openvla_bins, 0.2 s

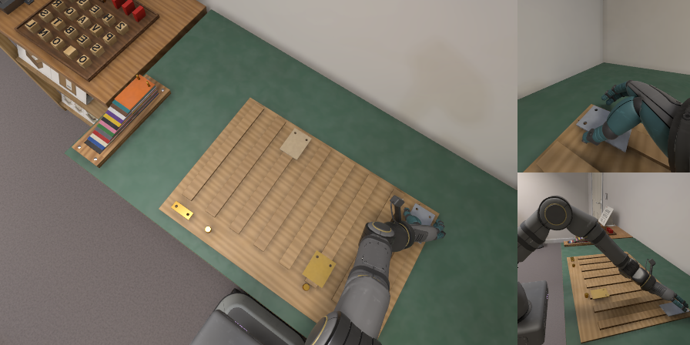R 419 115 837, 36 -33 87, 89 40 -22, 66, tips 12 0 105, 18 78 105, 4 79 106. Base. Camera 1702, 4 -34 -94

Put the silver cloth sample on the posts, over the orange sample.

129 131 132 128 128 128 208 128 128 128 128 128 128 128 128 128 128 128 128
